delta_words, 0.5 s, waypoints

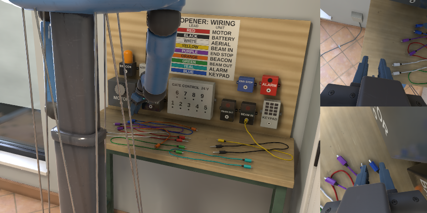R -124 639 1687, -33 92 21, 55 1 83, 27. L -380 514 1584, 14 92 36, 94 0 -35, 26. Base. Camera 699, 1 34 94, 100 -3 0

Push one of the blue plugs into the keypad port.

R right 3 down 19 ccw 11 L right 0 B500500500
